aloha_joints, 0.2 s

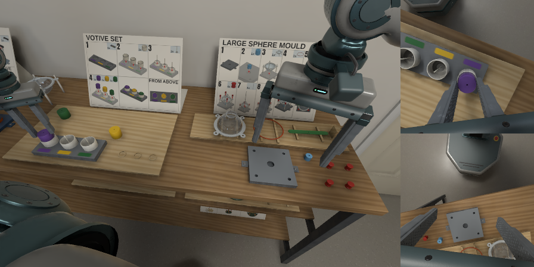R joints 105 18 -81 116 -70 96 -79, 442 -3 1097, 0 0 -100, 0 100 0, 128. L joints 28 120 -59 104 -68 59 -144, 279 727 944, -1 0 -100, -76 65 0, 39. Torso joints 680. Base. Camera 125 41 1407, 61 32 -72, 47 -88 0
[0.483, 2.087, -1.034, 1.812, -1.185, 1.031, -2.513, 0.31, 1.840, 0.310, -1.406, 2.029, -1.230, 1.672, -1.383, 1.00, 0.680, 0.000, 0.000, 0.000]

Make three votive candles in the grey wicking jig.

[0.478, 2.071, -1.057, 1.816, -1.204, 0.999, -2.502, 0.27, 1.840, 0.310, -1.406, 2.030, -1.230, 1.672, -1.382, 1.00, 0.680, 0.000, 0.000, 0.000]
